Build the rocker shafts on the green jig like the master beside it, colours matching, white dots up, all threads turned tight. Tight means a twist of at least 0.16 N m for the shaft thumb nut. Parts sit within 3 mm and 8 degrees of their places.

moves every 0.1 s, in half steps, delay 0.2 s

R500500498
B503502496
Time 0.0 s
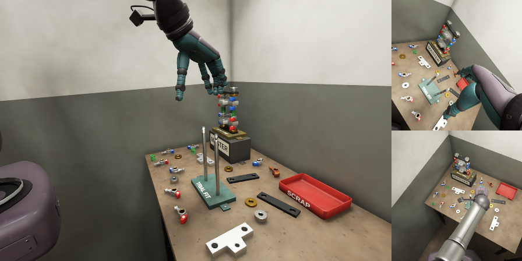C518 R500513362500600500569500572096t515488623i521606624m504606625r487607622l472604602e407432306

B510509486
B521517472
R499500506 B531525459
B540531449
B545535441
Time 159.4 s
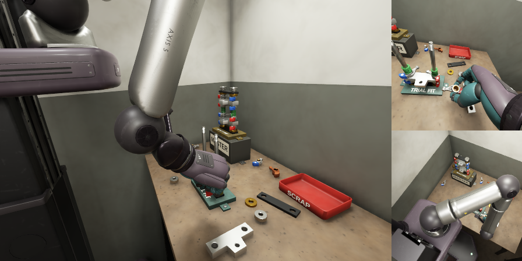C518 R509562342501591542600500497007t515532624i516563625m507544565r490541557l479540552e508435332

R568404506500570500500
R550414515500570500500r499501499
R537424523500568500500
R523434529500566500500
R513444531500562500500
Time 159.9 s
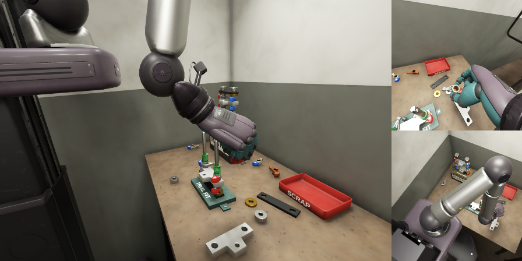C518 R523545343519591538589500455007t515532624i516563625m507545563r490542556l478541551e503416342

R502452533500558500500
R494460535500556500500
R487466538500554500500
R483472540500552500500
R478478541500550500500
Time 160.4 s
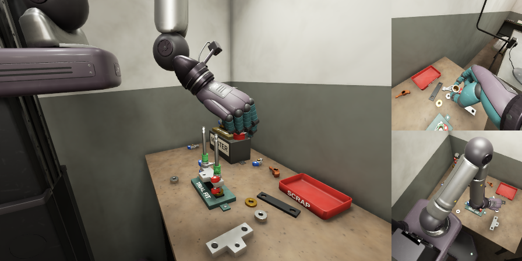C518 R525534350534591526561500421007t515532624i516563625m507545563r490543556l478541551e494402365

R473482540500550500500
R468486541500548500500
R464490542500546500500
R462492544500546500500
R457496545500546500500
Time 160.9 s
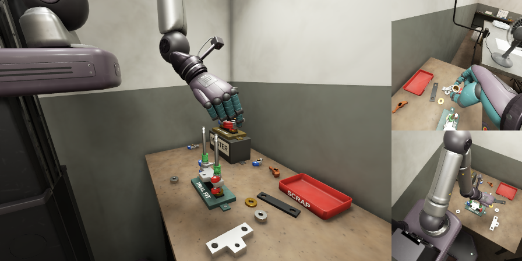C518 R521531357540591515534500406007t515532624i516563625m507545563r490543556l478541551e488398380

R450500550500548500500
R443502555500552500500
R434506561502556500500
R429508565502560502500
R428512564502560502500
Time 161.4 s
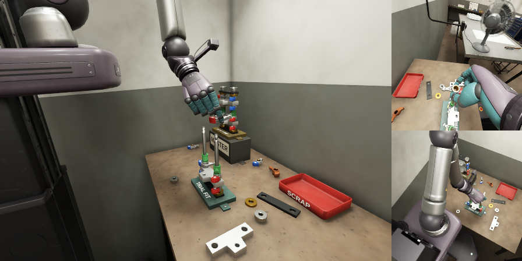C518 R513530366543590501502500400007t515532624i516563625m507545563r490543556l478541551e481398392

R434514559500554502500t503516495
R447516547500544502500
R462516532500532502500
R476512518
R487506506502510500500
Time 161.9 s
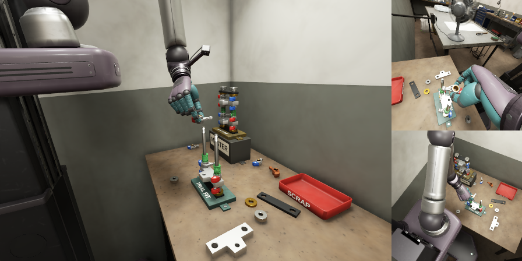C518 R499533379540590485465500406007t516531624i516563625m507545563r490543556l478541551e482402398

hold
hold
hold
R500498498500500500500
hold
hold
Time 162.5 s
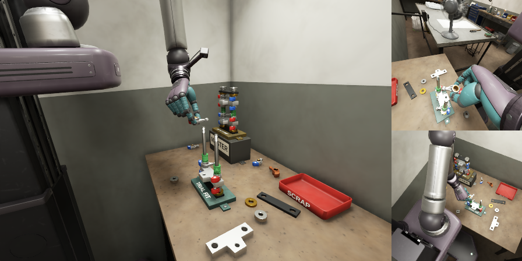C518 R498534380539591484461500408007t516531624i516563625m507545563r490543556l478541551e483403398

hold
hold
hold
R499500494
hold
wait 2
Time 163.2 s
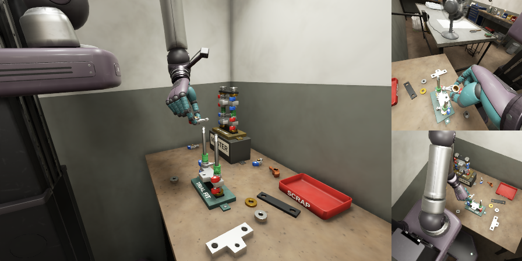C518 R498534379539591483461500408007t516531624i516563625m507545563r490543556l478541551e483403398

hold
R511500506502500500500
R522502516504500501500
R530504524506498503500
R532508526506498503500
R523514518
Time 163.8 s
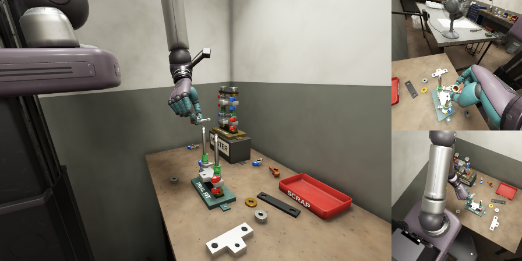C518 R500535381539591485461501408007t516531624i516563625m507545563r490543556l478541551e484403398

R513522508
R504526503e509522518
R500528498
R498532498
R498536498
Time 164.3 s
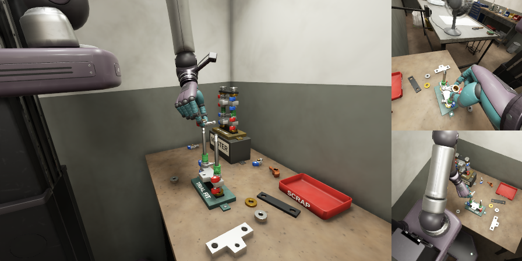C518 R504538384538592486462502408007t516531624i516563625m507545563r490543556l478541551e486406398

R498554498
R500570498
R498582498
R498584498
R498572498
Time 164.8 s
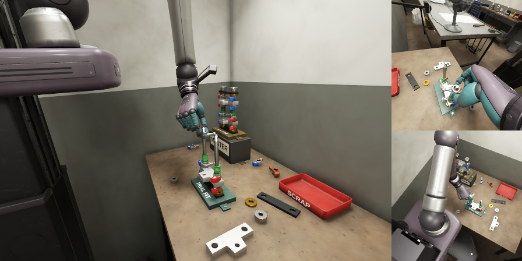C518 R504549384538592486462502408007t516532624i516563625m507545563r490543556l478541551e490414403

R498554498
R498532498
hold
hold
hold
